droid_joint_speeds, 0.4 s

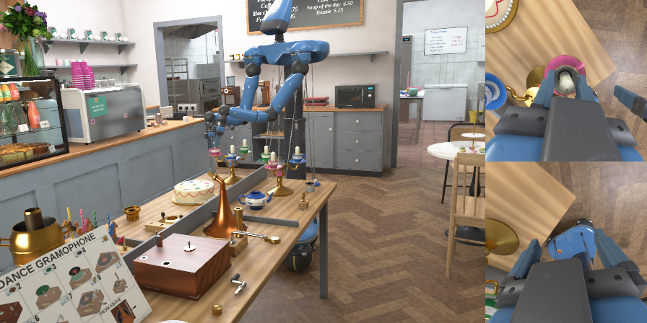R joints 0 15 90 0 -105 23, 525 -215 172, 0 0 -100, -38 -92 1, 94. L joints -26 31 74 0 -86 -3, 628 -54 238, 30 -14 -94, -48 -88 -2, 38. Torso joints 785. Base. Camera 2259 1885 709, -68 -70 -23, -71 70 -5

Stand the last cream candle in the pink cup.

[0.00, -0.12, 0.21, 0.00, -0.04, 0.00, 0.00, 0.00, 0.02, 0.10, 0.00, -0.12, 0.00, 0.59, 0.000, 0.000, 0.000, 0.000]
